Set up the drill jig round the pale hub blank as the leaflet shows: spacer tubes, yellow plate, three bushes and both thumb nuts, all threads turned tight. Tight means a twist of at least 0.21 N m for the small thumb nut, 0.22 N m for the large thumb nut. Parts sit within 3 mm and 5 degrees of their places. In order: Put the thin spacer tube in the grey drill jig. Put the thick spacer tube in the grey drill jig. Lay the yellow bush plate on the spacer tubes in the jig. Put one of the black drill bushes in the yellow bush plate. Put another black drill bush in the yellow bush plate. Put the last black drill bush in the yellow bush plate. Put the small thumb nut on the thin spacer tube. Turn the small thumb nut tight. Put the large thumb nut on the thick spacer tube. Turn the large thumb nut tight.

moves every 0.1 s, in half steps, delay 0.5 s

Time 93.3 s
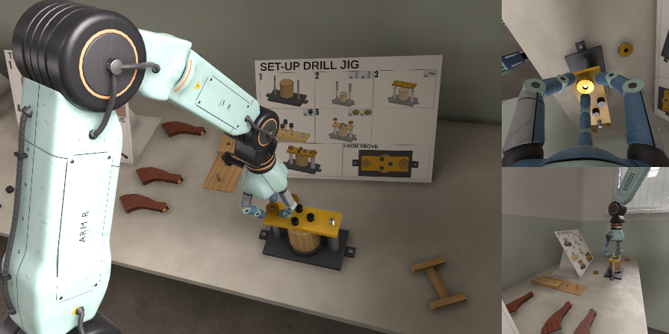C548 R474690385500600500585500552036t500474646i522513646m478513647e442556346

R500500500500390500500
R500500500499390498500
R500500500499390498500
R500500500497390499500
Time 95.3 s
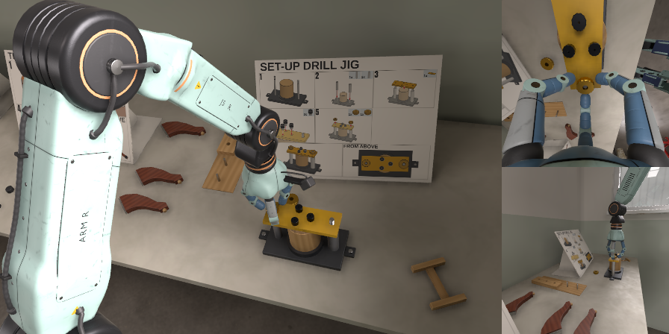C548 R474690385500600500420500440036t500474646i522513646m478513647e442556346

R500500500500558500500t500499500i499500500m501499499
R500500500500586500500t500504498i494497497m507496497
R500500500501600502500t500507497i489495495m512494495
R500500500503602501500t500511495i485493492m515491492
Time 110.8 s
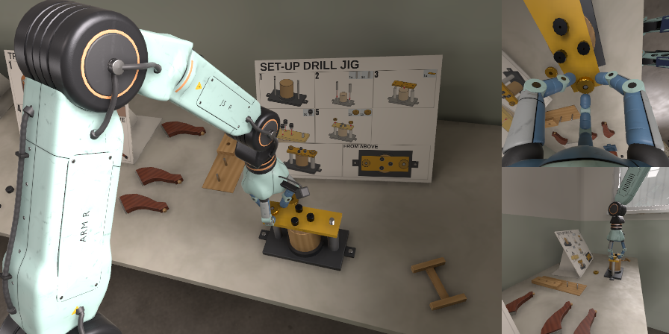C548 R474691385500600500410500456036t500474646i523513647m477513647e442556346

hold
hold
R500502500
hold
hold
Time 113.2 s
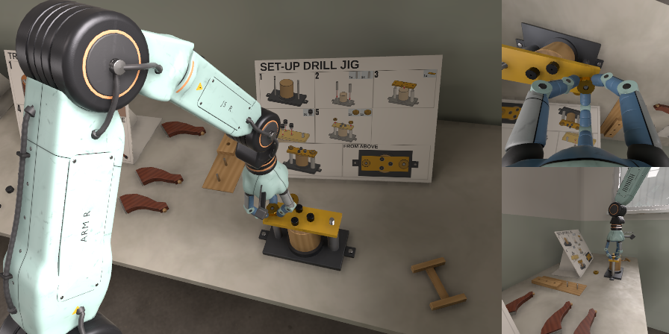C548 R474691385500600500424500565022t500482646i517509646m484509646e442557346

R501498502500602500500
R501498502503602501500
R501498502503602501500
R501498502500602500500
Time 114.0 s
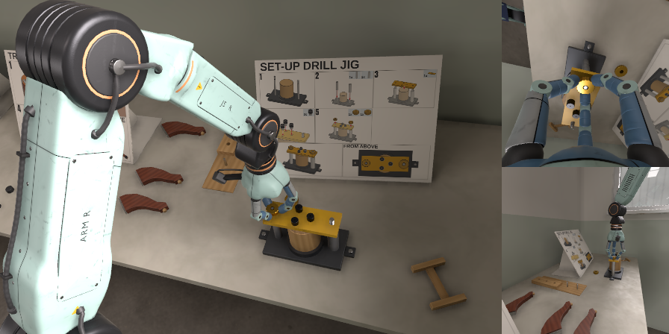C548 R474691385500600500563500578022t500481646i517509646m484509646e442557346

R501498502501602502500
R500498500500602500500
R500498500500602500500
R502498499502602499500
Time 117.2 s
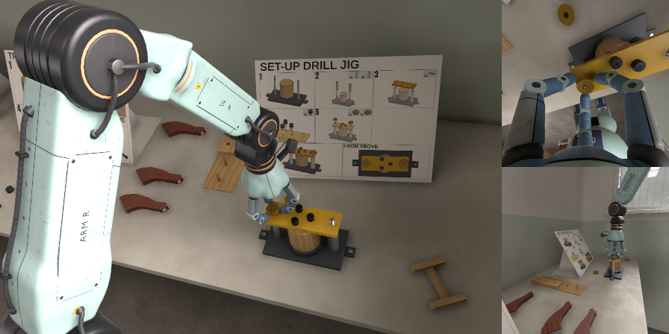C548 R474691385500600500543500409036t500474646i523513646m477513647e442556346

R500500500499390498500
R500500500500390500500
R500500500498390501500
R500500500497392499500
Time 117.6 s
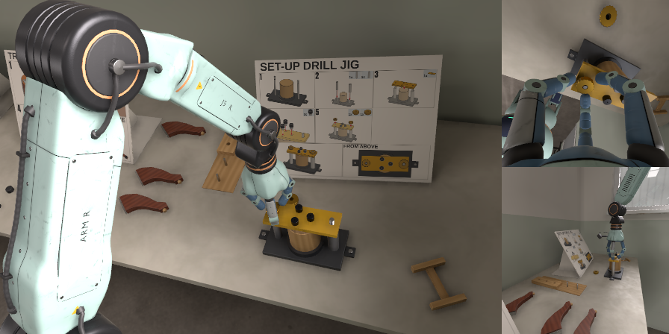C548 R474691385500600500596500471036t500474646i523513646m478513646e442557346

R500500500500390500500
R500500500500390500500
R500500500500390500500
R500500500499390498500
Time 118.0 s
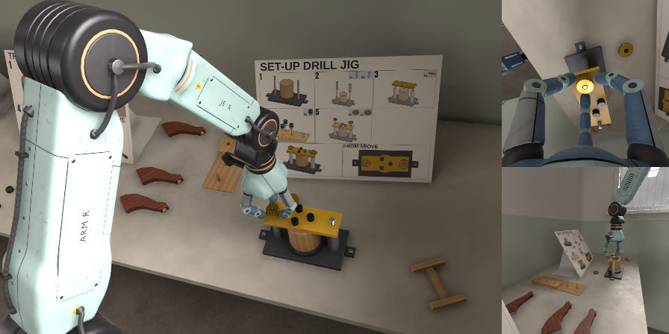C548 R474691385500600500586500552036t500474646i523513646m478513646e442556346

R500500500499390498500
R500500500498390501500
R500500500498390501500
R500500500499390498500
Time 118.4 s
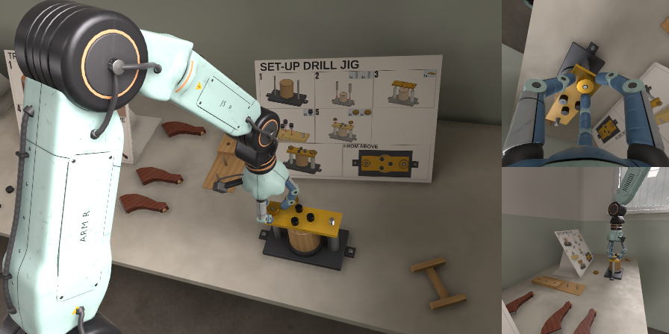C548 R474691385500600500519500598036t500474646i523513646m478513646e442556346

R500500500499390498500
R500500500500390500500
R500500500500390500500
R500500500500394500500
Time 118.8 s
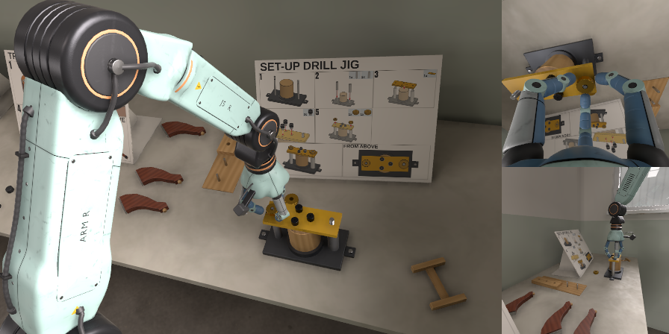C548 R474691385500600500440500580036t500474646i523513646m478513646e442557346

R500500500500408500500
R500500500499428498500
R500500500499460498500
R500500500500488500500
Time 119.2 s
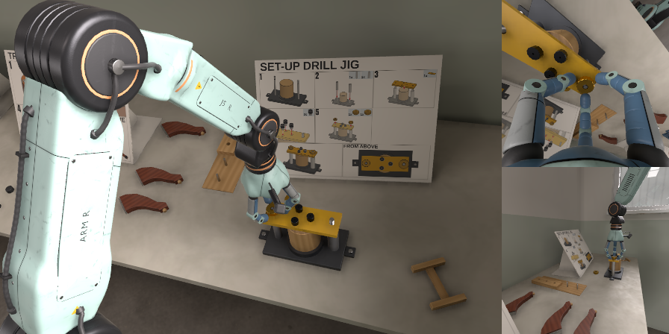C548 R474691385500600500400500510036t500474646i523513646m478513646e442557346

hold
hold
hold
hold
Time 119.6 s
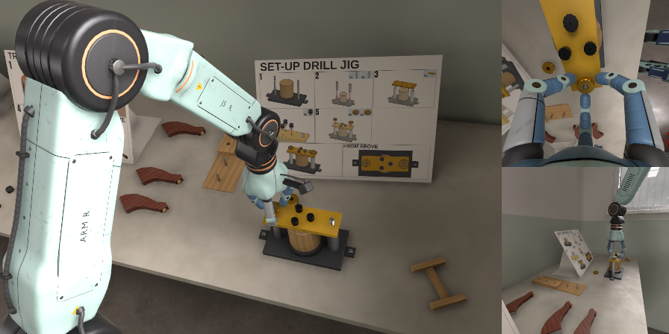C548 R474691385500600500417500444036t500474646i523513646m478513646e442557346

R500502500
hold
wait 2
R500500500500502500500t500505500i496498500m504498500
R500500500500504500500
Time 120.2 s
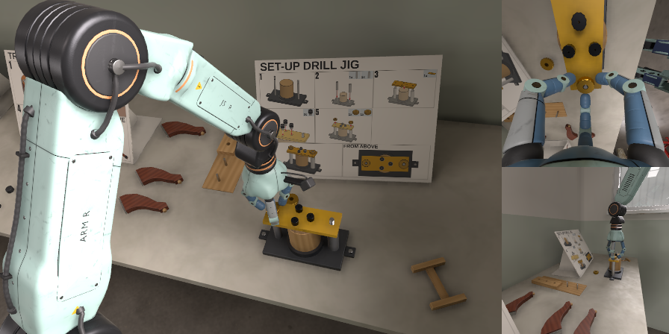C548 R474691385500600500420500440036t500474646i523513646m478513646e442557346

R500500500500506500500t500505500i496498500m504498500
R500500500500508500500t500505500i496497500m504498500
R500500500500514500500t500505500i496497500m504498500
R500500500500528500500t500501500i499499500m504497500
R500500500500556500500t500505498i493496497m506496497
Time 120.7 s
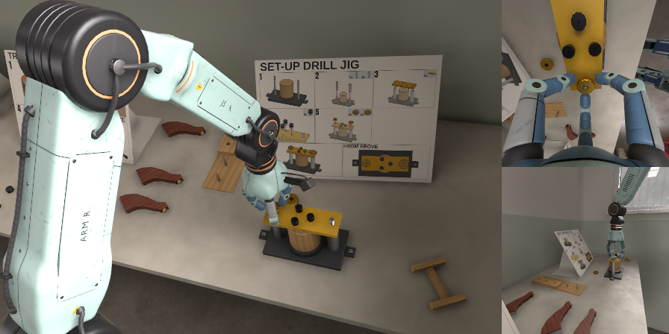C548 R474691385500600500420500440034t500475647i522513646m478513646e442557346

R500502500500584500500t500515492i480490489m518488489
R500502500501596502500t500524486i472485480m527483480
R500500500503598501500t500526484i469483477m529481477
R500498500500598500500t500525485i471483478m528481478
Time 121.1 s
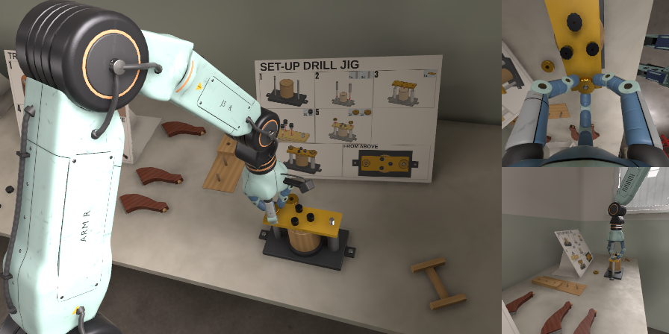C548 R474691385500600500416500446024t500481647i518510647m482511647e442557346

R500498500500598500500
R500498500500596500500
R500498500500596500500
R500498500501598502500
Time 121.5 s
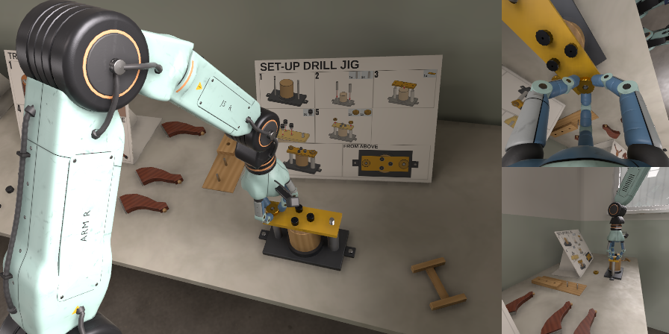C548 R474691385500600500400500499021t500482646i516509646m485510646e442557346

R500498500503600501500
R500498500502598499500m527480479
R500498500500596500500
R500498500501598502500
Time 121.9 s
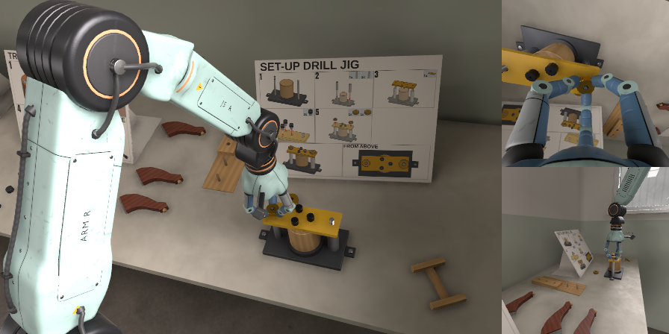C548 R474691385500600500425500567020t500483646i516510645m485511646e442557346

R500498500501598502500
R500498500500596500500
R501498502500596500500i472482479m527479478
R501498502502590499500
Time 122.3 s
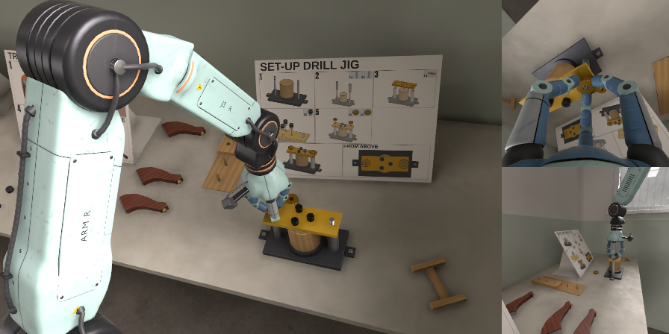C548 R474691385500600500491500600020t500483646i516510645m485511646e442557346

R500498500502582499500
R500498500502568499500
R500498500500556500500
R500498500501550502500
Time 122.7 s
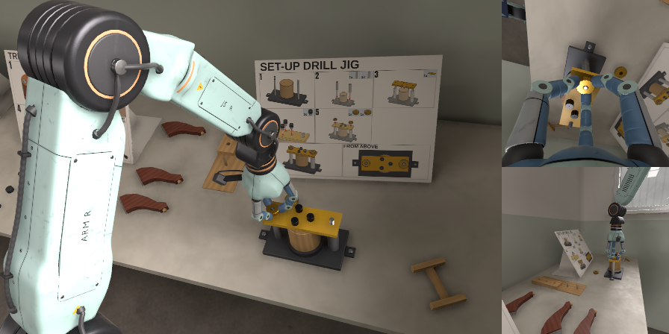C548 R474692385500600499560501580020t500483646i516510645m485510646e442557346

R501498502503550501500i471484479m526478478
R501498502502550499500
R499498503500550500500
R499498503500550500500m524477479
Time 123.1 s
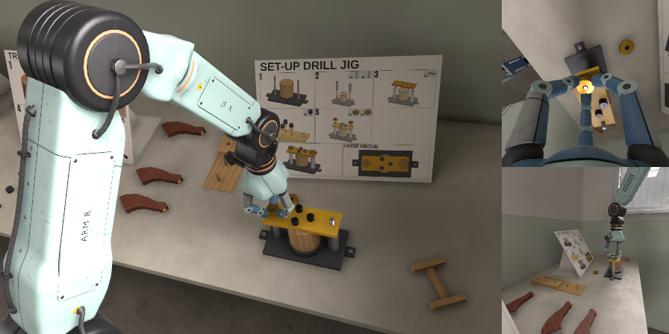C548 R474692385500600500595500531020t500482646i516509645m485510645e442557346

R501498502500548500500
R501498502500538500500
R501498502502526499500i469487479m523475479
R502498503502518499500
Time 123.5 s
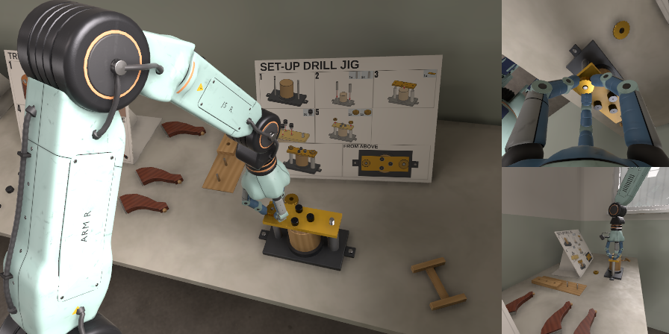C548 R474692385500600500600500493020t500482646i516508645m486511645e442557346

R502498503500516500500
R502498503500518500500i466488478m525486482
R500500500500500500500
hold
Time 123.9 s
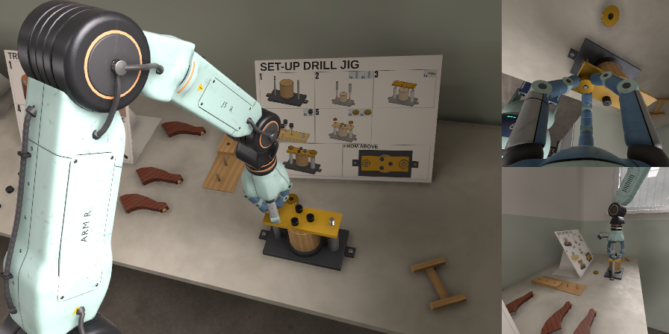C548 R474692385499600500592501461020t500482646i518506646m487511645e442557346

Ri466488478m526487482
hold
hold
Rt501523486i468487478m526489483
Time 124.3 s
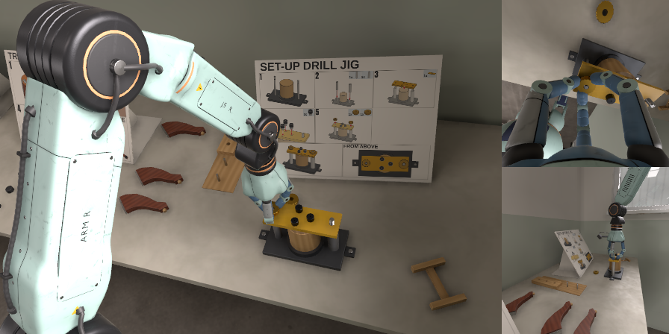C548 R474692385499600500586500450020t500483646i519506646m484503644e442557346

R503500501500494500500t500512494i483494492m513494493
R503500501500486500500t500499500i500500501m500499500
R503498501500482500500t500497500i502501500m498501500
R502498499500480500500t500496500i503502500m497502500
R500494500500482500500t500489500i509506499m490509500
R500486500500482500500t500487500i509507500m489511501
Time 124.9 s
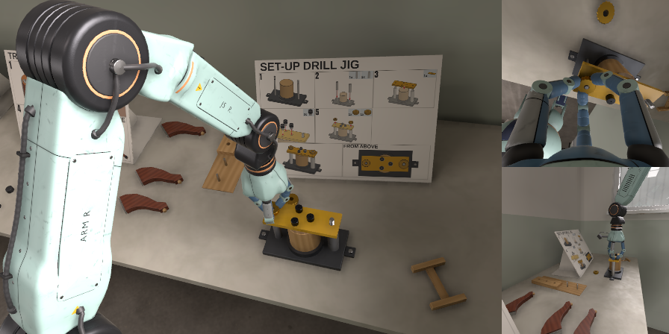C548 R474692385499600500588500453019t500483645i519507646m484504644e442557346

R500474500500478500500t500491500i506506500m492509501
R500466500500478500500t500497500m497505501
R502456503506482494500t500500501
R505448513514488488500i499501500m500501501
